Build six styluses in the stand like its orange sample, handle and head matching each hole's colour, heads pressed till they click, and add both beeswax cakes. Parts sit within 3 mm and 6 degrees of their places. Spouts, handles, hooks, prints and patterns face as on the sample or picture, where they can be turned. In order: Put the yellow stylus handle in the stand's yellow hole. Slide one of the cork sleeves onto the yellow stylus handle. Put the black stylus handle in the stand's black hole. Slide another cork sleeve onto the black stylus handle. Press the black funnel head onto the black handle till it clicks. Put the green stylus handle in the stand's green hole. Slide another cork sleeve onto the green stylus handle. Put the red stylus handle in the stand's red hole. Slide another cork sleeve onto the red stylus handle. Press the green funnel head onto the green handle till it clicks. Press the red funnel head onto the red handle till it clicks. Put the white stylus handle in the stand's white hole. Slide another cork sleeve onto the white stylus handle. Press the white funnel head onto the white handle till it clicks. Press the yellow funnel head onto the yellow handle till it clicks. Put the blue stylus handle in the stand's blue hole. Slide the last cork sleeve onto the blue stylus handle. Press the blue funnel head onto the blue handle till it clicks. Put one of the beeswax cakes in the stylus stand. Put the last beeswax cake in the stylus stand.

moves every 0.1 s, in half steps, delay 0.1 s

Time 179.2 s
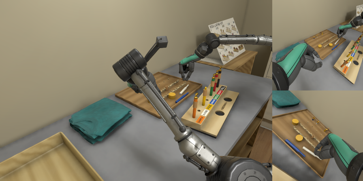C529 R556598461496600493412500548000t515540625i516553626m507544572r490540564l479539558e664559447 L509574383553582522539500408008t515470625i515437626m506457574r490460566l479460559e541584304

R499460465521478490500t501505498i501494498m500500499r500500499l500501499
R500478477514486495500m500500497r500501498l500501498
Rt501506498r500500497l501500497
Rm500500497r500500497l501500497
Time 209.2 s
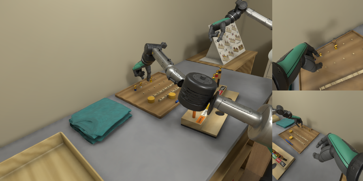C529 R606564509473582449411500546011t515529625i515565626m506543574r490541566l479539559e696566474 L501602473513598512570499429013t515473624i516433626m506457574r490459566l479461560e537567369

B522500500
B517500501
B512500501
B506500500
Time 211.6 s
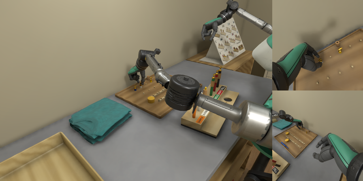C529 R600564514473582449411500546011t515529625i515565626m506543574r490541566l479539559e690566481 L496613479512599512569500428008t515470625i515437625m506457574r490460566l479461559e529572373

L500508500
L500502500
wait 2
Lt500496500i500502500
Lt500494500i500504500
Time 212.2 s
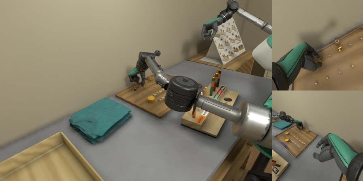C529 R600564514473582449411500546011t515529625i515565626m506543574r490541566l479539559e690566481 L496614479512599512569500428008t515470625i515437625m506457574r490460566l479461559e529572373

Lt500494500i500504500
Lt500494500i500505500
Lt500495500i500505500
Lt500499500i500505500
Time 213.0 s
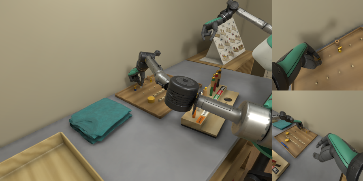C529 R600564514473582449411500546011t515529625i515565626m506543574r490541566l479539559e690566481 L496614479512599512569500428000t515462625i516444625m506456574r490460565l479461559e529572373

Li501507498m500500497r500500497
Lt501492497i501508497m500500497r500500497l500500498
Lm500500497l500500498
Lm500500497r500500497l500499498
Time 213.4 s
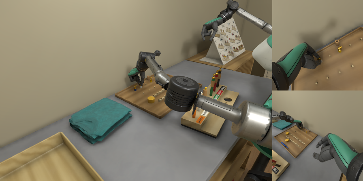C529 R601564514473582449411500546011t515529625i515565626m506543574r490541566l479539559e690566481 L496614479512599512569500428000t515461624i516444625m506456570r491460562l479461556e529572373

Lm500500497r500500497l501499498
hold
L500496500m500500497r499499498l500499498
L501486499
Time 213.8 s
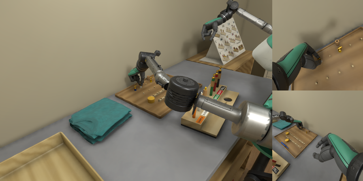C529 R600564514473582449411500546011t515529625i515565626m506543574r490541566l479539559e690566481 L496614479512599512569500428000t515461624i516444625m506456566r491460558l479460553e529572373

L502474496m500500497r499499498l500499498
L507466487
L517462475e491476470
L531460454501498499500m500499499r500498499l500499499e481466446
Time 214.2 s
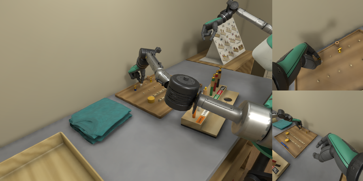C529 R600564514473582449411500546011t515529625i515565626m506543574r490541566l479539559e690566481 L498607477512599512569500428000t515461624i516444625m507456564r490459557l479459551e528569370

L541458436501496499500
L550456425500496500500
L553454422500496500500
L554454421500496500500e492474422
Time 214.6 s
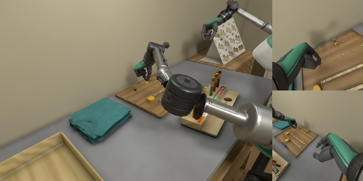C529 R600564514473582449411500546011t515529625i515565626m506543574r490541566l479539559e690566480 L506599464511598513571501430000t515461624i516444625m507455563r490457556l478458551e525564357

L554454421500496500500
L554452420499496499500
L554452420499496499500
L554454420500496500500
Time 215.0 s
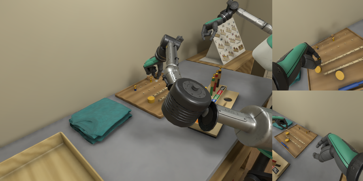C529 R600563514473582449411500546011t515529625i515565626m506543574r490541566l479539559e690566481 L519588445511598515574502433000t515461624i516444625m507455563r490457556l478458551e523559337

L551454423e508488439
L545458432499498499500
L539466443499498499500
L529478458499498499500e499510479
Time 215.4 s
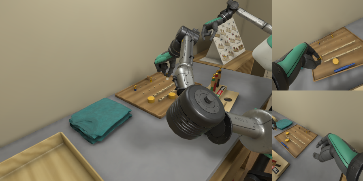C529 R601563514473582449411500546011t515529625i515565626m506543574r490541566l479539559e690566481 L529579430510598516575503434000t515461624i516444625m507455563r490457556l478458551e525558326

L519486471e497512489
L509494486
hold
hold
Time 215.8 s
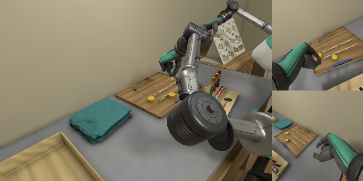C529 R600564514473582449411500546011t515529625i515565626m506543574r490541566l479539559e690566481 L531578427510598515576502435000t515461624i516444625m507455563r490457556l478458551e524560324

hold
B499500500
B491500500
B477500500
B461500499
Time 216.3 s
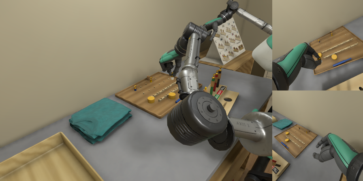C529 R601565513474582449411500546011t515529625i515565626m506543574r490541566l479539559e693566477 L532578426511598515575501434000t515461624i516444625m507455563r490457556l478458551e527560322

B450500499
B446500499
B449500500
B458500500
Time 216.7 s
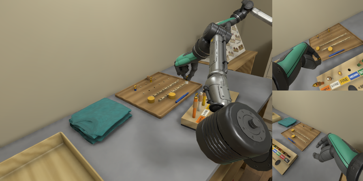C529 R618563496473582449411499546011t515528625i515565626m506543574r490541566l479539559e708566461 L548577409510598515575502434000t515461624i516444625m507455563r490457556l478458551e542559306

B471500500
R496502504 B487500499
hold
hold
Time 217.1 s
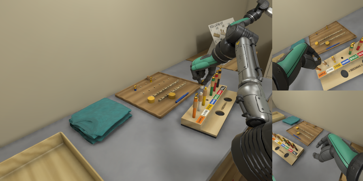C529 R625563488473582449411499546011t515528625i515565626m506543574r490541566l479539559e714566455 L556577401510598515575503434000t515461624i516444625m507455563r490457556l478458551e548559300

hold
hold
hold
hold
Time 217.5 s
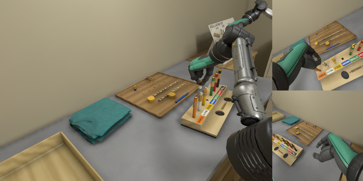C529 R624563490473582449411500546011t515529625i515565626m506543574r490541566l479539559e714566456 L555578402511598515575502434000t515461624i516444625m507455563r490457556l478458551e547559300

hold
L500500500
hold
L501500499
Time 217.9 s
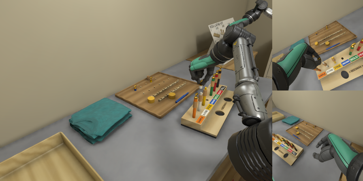C529 R624564490473582449411500546011t515529625i515565626m506543574r490541566l479539559e714566455 L555578402511598515575502434000t515461624i516444625m507455563r490457556l478458551e548559300

L503504497
L504508496
L504512496
L503514497
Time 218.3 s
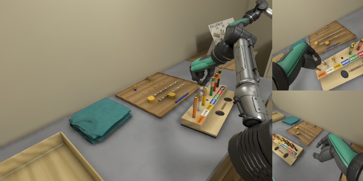C529 R624563490473582449411500546011t515529625i515565626m506543574r490541566l479539559e714566455 L555579402511598515575502434000t515461624i516444625m507455563r490457556l478458551e547560299

hold
L500502500
hold
hold
L503500500501496501500
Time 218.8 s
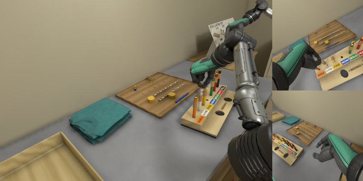C529 R624563490473582449411500546011t515529625i515565626m506543574r490541566l479539559e714566455 L556580401511598515575502434000t515461624i516444625m507455563r490457556l478458551e547561299

L503504500503492503500
L501506501
L501506501
L500506500499498501500
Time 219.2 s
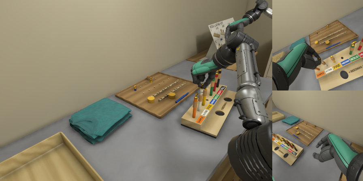C529 R624563490473582449411500546011t515529625i515565626m506543574r490541566l479539559e714566455 L556581402509598517578504437000t515461624i516444625m507455563r490457556l478458551e547561299

L501506499
L501506499
Lt502492498i501508497
L500502500
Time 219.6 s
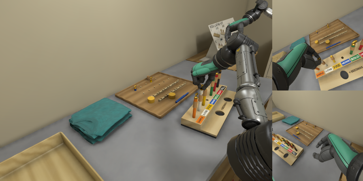C529 R624563490473582449411500546011t515529625i515565626m506543574r490541566l479539559e714566455 L556583402508598516578504438000t515461624i516444625m507455563r490457556l478458551e547561300

hold
hold
hold
L500502500500504500500t502488496i502512496
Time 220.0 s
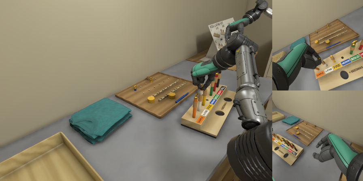C529 R624563489473582449411500546011t515529625i515565626m506543574r490541566l479539559e714566455 L556583402508598516578504438000t515461624i516444625m507455563r490457556l478458551e547561300

L500504500500506500500t502487495i502513495
L499508499500506500500t502486495
L499512499
L500516500i502513495
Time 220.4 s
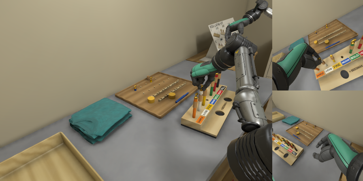C529 R624563489473582449411500546011t515529625i515565626m506543574r490541566l479539559e714566455 L556584402508598516576504435000t516461624i516445625m507455563r490457556l478458551e547562299

L500516500t501487496
L500520500
L500524500t501491497i502510496
L500524500t501493498i501508497m500500501r500500501l500501501
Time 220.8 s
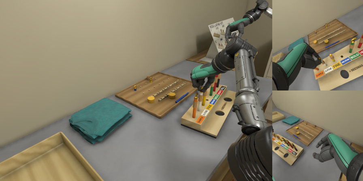C529 R624563489473582449411500546011t515529625i515565626m506543574r490541566l479539559e714566455 L556586402508598517576505435000t516461624i516445625m507455563r490457556l478458551e547563298

L500524500t500495498i501506498m500501502r500501502l501501502
L499526501499500499500t500493498m500501503r500501503l501501503
L499528501
Lm500500503r500501502l500501502
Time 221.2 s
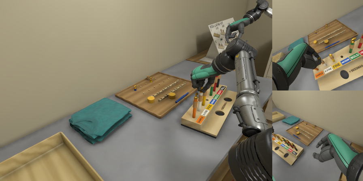C529 R625563489473582449411499546011t515529625i515565626m506543574r490541566l479539559e714566455 L556586402508598518576506435000t516460624i516444625m507456566r490458559l479459553e546563298

hold
L499526501
L499522501
L499518501
L499514501
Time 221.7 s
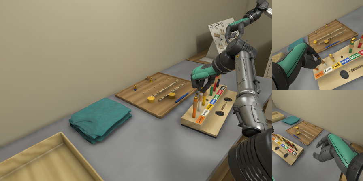C529 R625563489473582449411500546011t515529625i515565626m506543574r490541566l479539559e714566455 L556586402508598517576505435000t516460624i516444625m507456568r490459560l478460554e546563298

L499508501
L500502500
L500498500
L500496500
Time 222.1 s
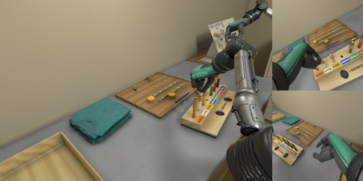C529 R624563489473582449411500546011t515529625i515565626m506543574r490541566l479539559e714566455 L556585402509598516576504435000t515460624i516443625m507456568r490459560l478460554e546563298

L500494500
L500492500t501491497i501509497
Lt501490497i502510497m500500499r500499499l501499499
hold
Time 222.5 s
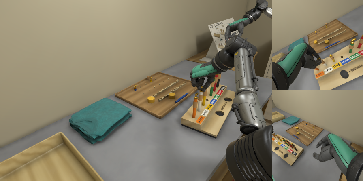C529 R624563489473582449411500546011t515529625i515565626m506543574r490541566l479539559e714566455 L556584402509598516576504435000t515460624i516444625m507456568r490459560l478460554e546563299

Lt501488496i502512496m500500497r500499498l500499498
Lt502487495i502513495
Lt502486495m500500497r500499498
hold
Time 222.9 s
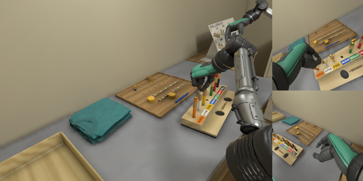C529 R624563489473582449411500546011t515529625i515565626m506543574r490541566l479539559e714566455 L556584402509598516576504435000t515460624i517444625m507456565r490458558l478459552e547563299

L500502500t501490496i501511496m500499498r500499498l500499499
L500506500t501492497i501509497e501498499
L499508499t501493497i501507497e503496497
Lt501494498i501506498
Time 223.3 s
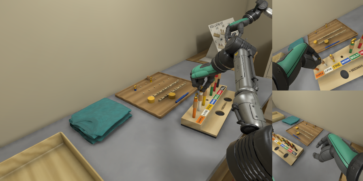C529 R624563490473582449411500546011t515529625i515565626m506543574r490541566l479539559e714566455 L556585402509598516576504435000t515461624i516444625m507455563r490457556l478458551e547563299

L501500499t501495499i500504499m500501502r500501501l501501501
Lt501496499i500504499m500501503r500501502l501501502
Li500504499m500501503r500501503
L500500500499500501500m500500503l500501502
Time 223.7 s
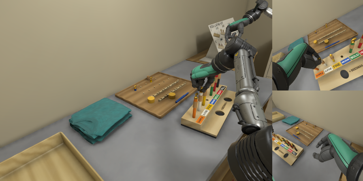C529 R624563489473582449411500546011t515529625i515565626m506543574r490541566l479539559e714566455 L556585402509598516576504435000t515461624i516444626m507456565r490458558l479459553e547562298

Lt501497499i501503499m500500501
Lt500499500i500501500m500500499r500500499l500500499
L500498500t500501500i500499500
Lt500501500i500498500
L500498500t500502500i500498500
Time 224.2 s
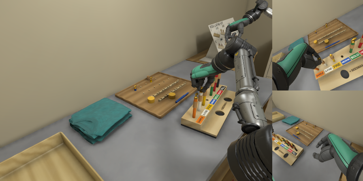C529 R624563489473582449411500546011t515529625i515565626m506543574r490541566l479539559e714566455 L556585402508598516576504435000t515462625i516443626m507456565r490458558l478459553e547562299

Lt500502500i499497500
L501494499t500506500i499495500m500500501r500500501l500500501
L500486497i499496500m500502503r500500502
L499476496i500498500m500502504l501503503
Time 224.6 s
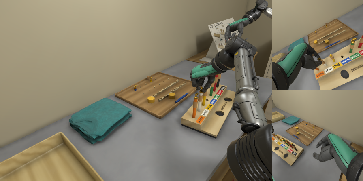C529 R624563490473582449411500546011t515529625i515565626m506543574r490541566l479539559e714566455 L556584402508598516576504435004t515466624i515439626m507456566r490458558l478459553e547562299

L499458496501500499500m500502504r500503504l501503504
L499448501503502497500m500500502r500503504l501502503
L494468531503502494500m500500502
L489498563506502492500m499500502r500500502l500500501
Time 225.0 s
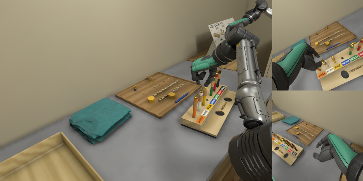C529 R624563489473582449411500546011t515529625i515565626m506543574r490541566l479539559e714566455 L555576402510598517575504434006t515468624i516438626m507458570r491461563l479462557e547559302

L486528583507504493500l500500501e496496551
L484542587507504493500m500500502r500500502l500500501
L486546586509502492500m500499502r500500502l500499501
L487546585509502492500
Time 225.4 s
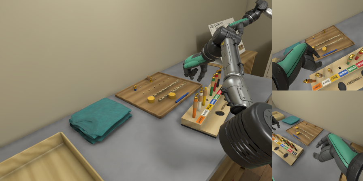C529 R624564490473582449411500546011t515529625i515565626m506543574r490541566l479539559e714566455 L553582420516597520574502433006t515469624i516438626m506458572r491461565l479462558e546560314

L487548585509502494500r499499501l500499501
L487550585509502494500m500499501l500500501e500516558
L487550585509502492500e503518561
L489546583509502492500e506518561
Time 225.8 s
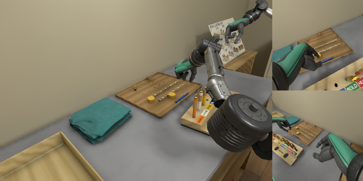C529 R624563490473582449411500546011t515529625i515565626m506543574r490541566l479539559e714566455 L550592438522594525573501431006t515469624i516438626m506457574r490460566l478461559e546563327

L487542573507502493500
L489534561507502496500
L494524542
L497518525504500499500
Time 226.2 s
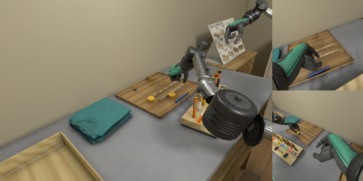C529 R624564490473582449411500546011t515529625i515565626m506543574r490541566l479539559e714566455 L548600453527592528571501430006t515469624i516438626m506457574r490460566l478461559e548567338

L498510513
hold
L500500500500500500500
hold
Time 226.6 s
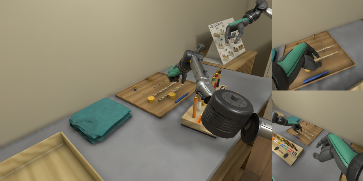C529 R624563490473582449411500546011t515529625i515565626m506543574r490541566l479539559e714566455 L547602456528592529571501430006t515469624i516438626m506457574r490460566l478461559e548568339

L501498499
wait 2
B501501500
B506502500
B512504500
B518507500
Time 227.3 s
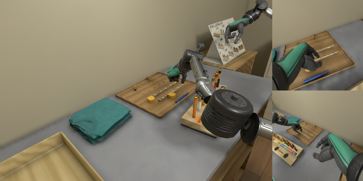C529 R624563490473582449411499546011t515528625i515565626m506543574r490541566l479539559e713566456 L547602456527592530571501430006t515469624i516438626m506457574r490460566l478461559e547568339

B523509500
B527510500
B530511500
B531512500
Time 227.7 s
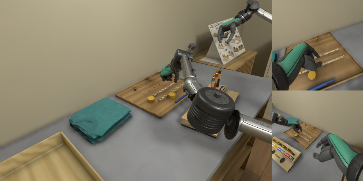C529 R613563495473582449411500546011t515529625i515565626m506543574r490541566l479539559e701566462 L536602462527592529571501430006t515469624i516438626m506457574r490460566l478461559e535568346

B531512500
B530511500
B528511500
B524509500
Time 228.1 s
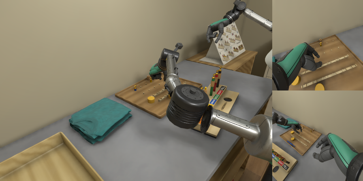C529 R601563501473582449411500546011t515529625i515565626m506543574r490541566l479539559e691566467 L525602467528591529571501430006t515469624i516438626m506457574r490460566l478461559e526568350

B519507500
B514505500
B508503500
hold
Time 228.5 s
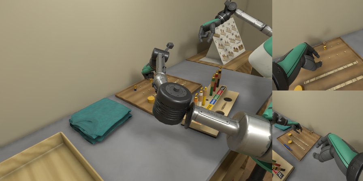C529 R592564506473582449411500546011t515529625i515565626m506543574r490541566l479539559e682566471 L516602472528592529571501430006t515469624i516438626m506457574r490460566l478461559e517568355

hold
hold
hold
hold
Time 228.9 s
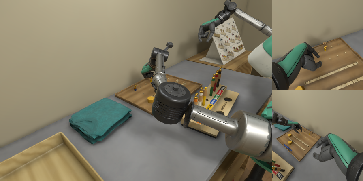C529 R593563505473582449411500546011t515529625i515565626m506543574r490541566l479539559e682566471 L516602472527592530571501430006t515469624i516438626m506457574r490460566l478461559e517568355

hold
hold
hold
L500500511501500499500
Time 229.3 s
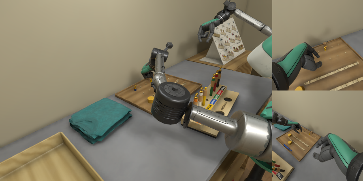C529 R593563505473582449411500546011t515529625i515565626m506543574r490541566l479539559e682566471 L516602472528592529571501430006t515469624i516438626m506457574r490460566l478461559e517568355

L497500525
L494500539503502497500
L492498552506502494500
L490500565506502492500
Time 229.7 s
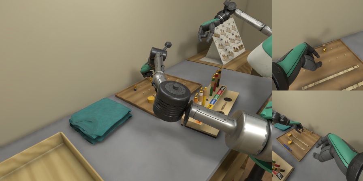C529 R593563505473582449411500546011t515529625i515565626m506543574r490541566l479539559e682566471 L515602477529591530571501430006t515469624i516438626m506457574r490460566l478461559e518570360

L490498573506502492500
L490500568507502493500
L492504555507500496500
L495512530
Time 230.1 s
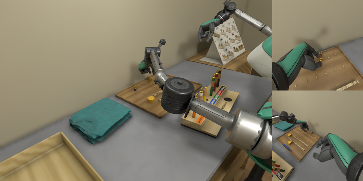C529 R593564506473582449411500546011t515529625i515565626m506543574r490541566l479539559e682566471 L513603493536587534569499428006t515469624i516438626m506457574r490460566l478461559e529575377

L498516510
L499510501
L500504500
hold
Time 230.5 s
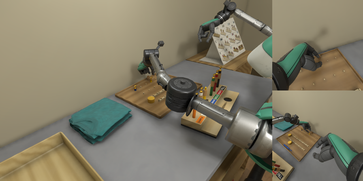C529 R592563505473582449411500546011t515529625i515565626m506543574r490541566l479539559e682566471 L513605496536587535570500428006t515469624i516438626m506457574r490460566l478461559e530576378

hold
L497512497
L493526496501502499500
L494532497
